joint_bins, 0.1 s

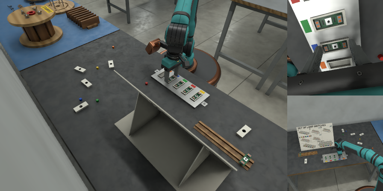R joints -40 2 111 0 67 121, 514 381 31, 0 0 -100, 99 15 0, 58. Base. Camera 987 883 636, -35 -57 -74, -84 54 -1

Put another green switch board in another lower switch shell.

128 128 127 128 129 128 135 128 128 128
